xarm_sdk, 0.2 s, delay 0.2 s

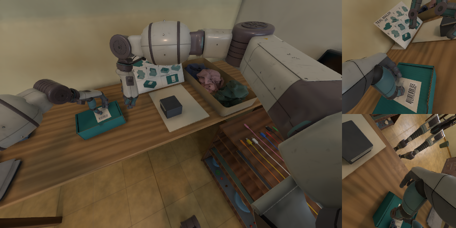R 739 -10 184, 45 37 -82, -88 1 -48, 53, tips 21 8 153, 21 108 155, 9 55 93. L 817 143 95, 2 -2 -100, -79 61 -3, 30, tips 21 -33 153, 30 -83 154, 5 -83 154. Base. Camera 215 -33 593, 60 -27 -76, -42 -91 0
right.set_servo_cartesian([739.2, -10.2, 183.8, -149.8, 19.2, -79.8])
right.set_gripper_position(378)
right.move_thumb(21.2, 7.8, 153.2)
right.move_index(21.4, 107.7, 154.6)
right.move_middle(9.0, 54.5, 93.1)
left.set_servo_cartesian([817.4, 142.7, 94.8, -178.2, -0.1, -127.8])
left.set_gripper_position(212)
left.move_thumb(21.0, -33.3, 152.8)
left.move_index(29.9, -83.4, 154.4)
left.move_middle(5.4, -83.3, 154.3)
base.move(0.0, 0.0, 0.0)

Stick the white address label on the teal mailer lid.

right.set_servo_cartesian([740.8, -9.9, 182.7, -149.9, 19.2, -79.8])
right.set_gripper_position(377)
right.move_thumb(21.1, 7.5, 153.1)
right.move_index(21.4, 108.0, 154.6)
right.move_middle(8.9, 54.5, 92.3)
left.set_servo_cartesian([817.7, 142.5, 107.2, -177.8, -0.1, -127.8])
left.set_gripper_position(221)
left.move_thumb(21.6, -32.2, 152.9)
left.move_index(29.9, -83.1, 155.1)
base.move(0.2, 0.0, 0.0)
